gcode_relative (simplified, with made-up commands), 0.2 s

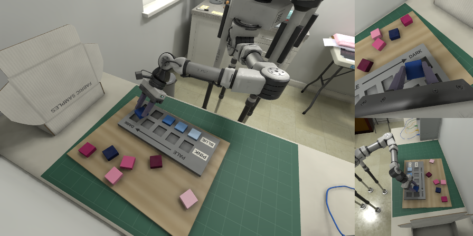R 797 -95 85, 64 -7 -77, -12 -99 -1, 43. Base. Camera 1041 312 587, -49 -42 -76, -69 72 6

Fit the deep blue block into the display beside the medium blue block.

G91 G1 X-27.8 Y9.0 Z-2.5 A0.0 B-0.3 C7.5 S32.7
